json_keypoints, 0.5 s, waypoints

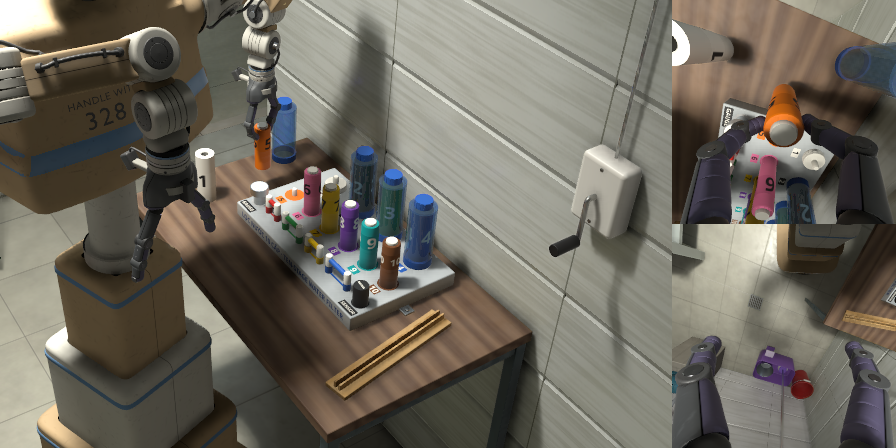R 368 -180 505, 0 0 -100, 0 100 0, 126, tips 0 -74 146, 0 74 147. L -95 549 168, -1 1 -100, -4 100 1, 31, tips 0 24 145, 0 -24 146. Base. Camera 1197 -938 1410, -46 64 -61, 80 61 4
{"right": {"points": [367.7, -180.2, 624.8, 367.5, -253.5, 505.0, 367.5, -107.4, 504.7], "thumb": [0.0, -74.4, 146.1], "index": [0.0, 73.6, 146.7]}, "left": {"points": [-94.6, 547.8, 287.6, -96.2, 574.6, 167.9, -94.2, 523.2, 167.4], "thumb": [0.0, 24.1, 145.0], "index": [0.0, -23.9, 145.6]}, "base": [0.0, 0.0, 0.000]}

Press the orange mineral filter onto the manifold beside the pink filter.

{"right": {"points": [367.6, -180.3, 624.9, 367.3, -253.5, 505.0, 367.4, -107.4, 504.9]}, "left": {"points": [3.9, 536.8, 293.3, -2.4, 554.9, 173.5, 9.3, 520.1, 173.2], "thumb": [0.0, -1.4, 134.2], "index": [0.0, 13.1, 127.6]}, "base": [-0.1, 0.1, 0.000]}
